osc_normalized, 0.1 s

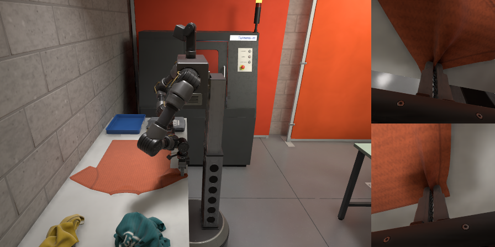R 203 -252 17, 0 0 -100, -2 -100 0, 4. L 99 206 21, 0 0 -100, -2 -100 0, 4. Base. Camera 108 1546 934, -2 -92 -39, -100 2 1

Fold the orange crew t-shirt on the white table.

[0.009, -0.002, 0.037, 0.001, 0.008, -0.002, 1.00, 0.021, -0.004, 0.079, 0.000, 0.000, 0.000, 0.95, 0.000, 0.000, 0.000]
